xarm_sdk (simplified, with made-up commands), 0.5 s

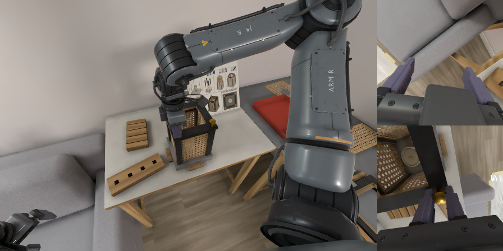R 390 -352 269, 0 0 -100, -67 74 0, 24. L 638 95 127, 25 -7 -96, 0 -100 7, 94. Base. Head -63 49. Camera 196 -70 684, 30 -59 -75, -89 -46 0
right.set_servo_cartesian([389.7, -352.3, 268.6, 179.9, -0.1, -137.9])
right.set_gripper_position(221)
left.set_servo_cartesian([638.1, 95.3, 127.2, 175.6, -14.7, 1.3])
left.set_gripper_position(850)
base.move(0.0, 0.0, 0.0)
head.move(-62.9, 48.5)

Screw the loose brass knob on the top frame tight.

right.set_servo_cartesian([389.6, -352.3, 268.5, 180.0, 0.0, -199.2])
right.set_gripper_position(312)
left.set_servo_cartesian([637.7, 95.3, 127.0, 175.6, -14.6, 1.2])
base.move(0.1, 0.1, 0.0)
